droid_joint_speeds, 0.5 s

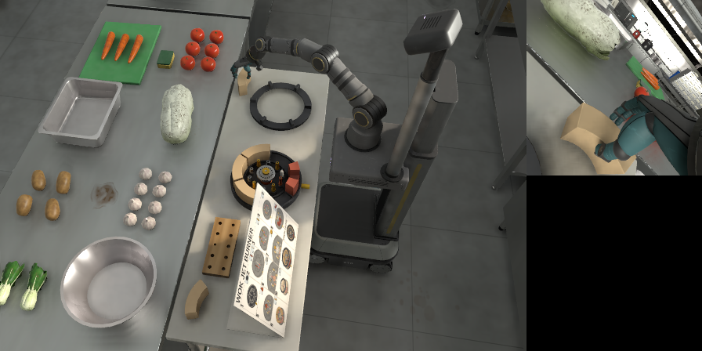R joints 35 55 5 58 25 37 -48, 616 -271 67, 0 0 -100, 100 -1 0, 44, tips 13 11 105, 17 67 105, 3 67 105. Torso joints 502. Base. Camera 252 1232 1560, 10 -55 -83, -99 -16 -1

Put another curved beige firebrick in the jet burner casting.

[0.00, 0.01, 0.00, -0.01, 0.00, 0.00, 0.00, 0.68, 0.001, 0.021, -0.004, 0.000, -0.018, -0.003, 0.000, -0.011, -0.001, 0.000, 0.000, 0.000, 0.000]
